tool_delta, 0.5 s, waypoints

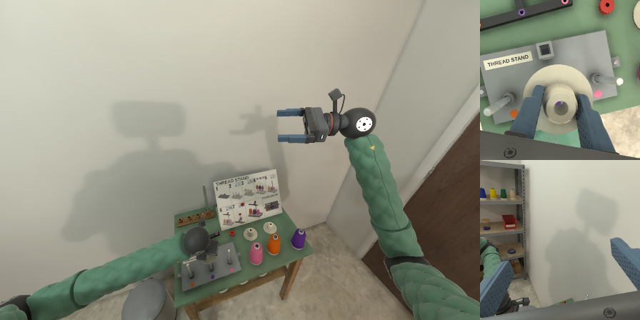R 127 173 473, -99 7 15, 12 -32 94, 110. L -138 714 377, 4 94 33, 99 0 -10, 36. Camera 886, 0 54 84, 100 0 0

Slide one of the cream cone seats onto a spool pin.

R500501500 L479498555500499499464
